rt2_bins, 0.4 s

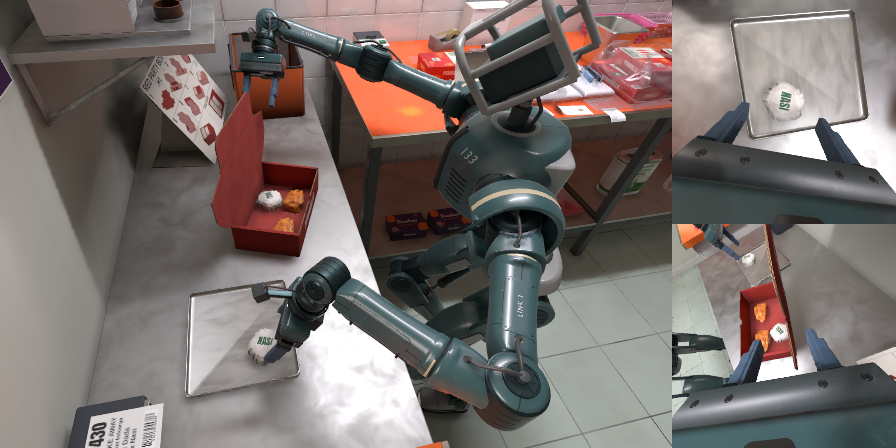R 629 -163 1052, 1 74 -68, 100 -3 -2, 59. L 473 397 878, 45 -1 -89, -4 -100 -1, 93. Base. Camera 339 788 1588, 5 -70 -71, -99 -11 3

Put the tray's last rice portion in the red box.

0 128 128 128 128 128 128 117 141 128 97 128 128 128 47 128 128 128
